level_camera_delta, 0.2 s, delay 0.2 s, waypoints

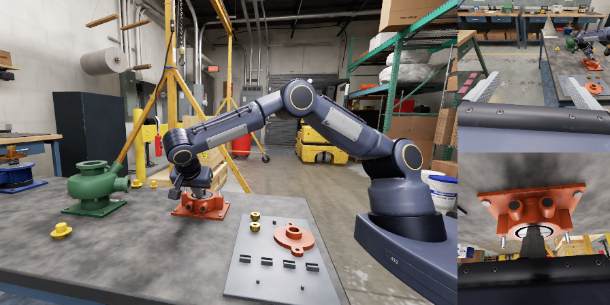R -89 245 651, 13 76 63, -98 0 19, 0. L 409 -56 59, -95 24 21, 23 7 97, 110. Base. Camera 1145, 0 17 99, 100 -2 0

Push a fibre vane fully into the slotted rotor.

R501501505500500500501 L500500500500500500500 B500500500
